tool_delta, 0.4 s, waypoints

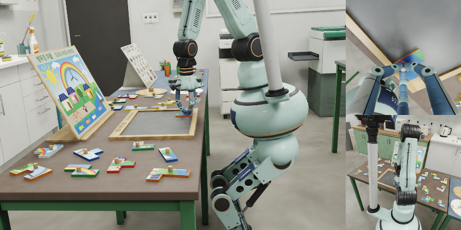R 42 371 1468, 0 100 2, -33 -1 94, 6, tips 0 -11 146, 10 6 146, -10 6 146. Base. Camera 402, -1 26 97, 100 6 0

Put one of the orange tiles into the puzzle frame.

R499499500500500500502t500498500i502501500m498501500 B500500500
